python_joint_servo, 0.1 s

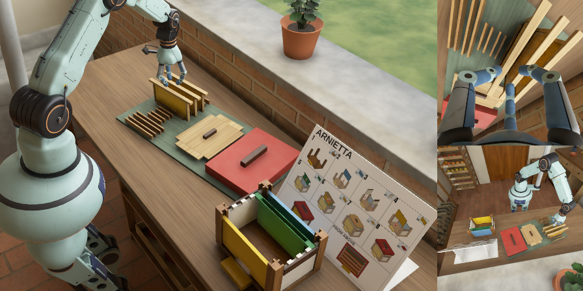R joints -39 43 87 -5 48 16, 438 359 152, 0 -1 -100, 90 43 -1, 35, tips 0 -25 147, 22 13 147, -22 13 147. Torso joints 314. Base. Camera 81 -1082 1131, 27 70 -66, 93 -36 0
arm.servo_j([-0.682, 0.751, 1.510, -0.079, 0.830, 0.285])
arm.gripper.move(0.035)
arm.move_thumb(0.000, -0.025, 0.147)
arm.move_index(0.022, 0.013, 0.147)
arm.move_middle(-0.022, 0.013, 0.147)
torso.move(0.314)
base.move(0.000, 0.000, 0.000)

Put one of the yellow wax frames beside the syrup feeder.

arm.servo_j([-0.683, 0.769, 1.516, -0.077, 0.798, 0.285])
